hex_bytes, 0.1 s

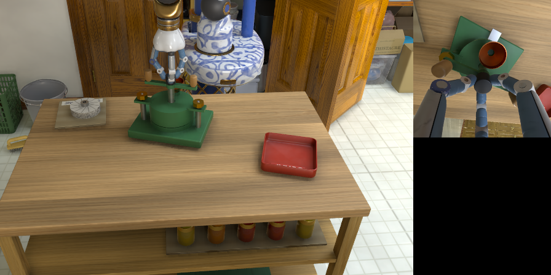R -96 575 1089, 0 100 0, 95 0 -30, 23, tips 0 -19 146, 18 12 146, -16 8 146. Base. Camera 761, 1 59 81, 100 -2 0

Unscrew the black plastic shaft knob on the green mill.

8008008008067F6531F1A800800800800800800800800800800800800
